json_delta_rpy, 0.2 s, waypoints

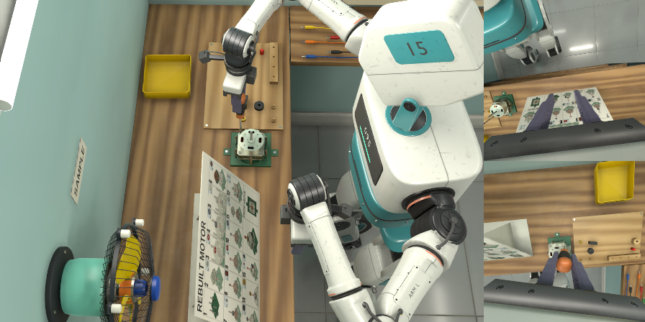R 414 -255 220, 0 0 -100, -39 -92 0, 31. L 339 177 283, 0 0 -100, 16 99 0, 51. Base. Camera 526 628 1578, -6 -46 -89, -99 14 -1

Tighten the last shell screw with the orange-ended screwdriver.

{"right": {"position": {"x": -1.1, "y": -1.9, "z": -1.0}, "rotation": {"roll": 0.0, "pitch": 0.0, "yaw": -28.5}, "grip": 0.17}, "left": {"position": {"x": -0.1, "y": -0.1, "z": -0.2}}, "base": {"forward": -0.1, "left": 0.0, "turn_left": 0.0}}
